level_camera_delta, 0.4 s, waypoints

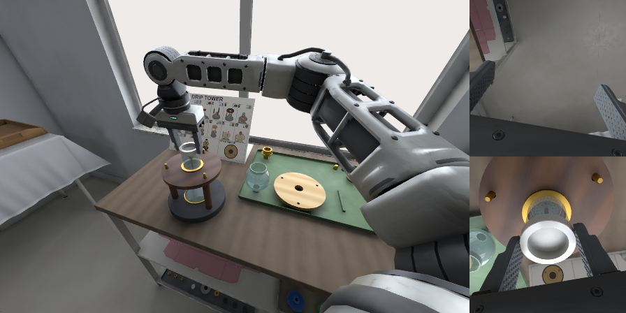R -132 241 397, 4 99 14, -96 0 27, 56. L -372 -6 2, 0 100 1, -64 1 -77, 110. Base. Head -31 35. Camera 465, 0 57 82, 100 0 0

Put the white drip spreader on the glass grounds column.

R500501500500500500517 L500500500 B500500500
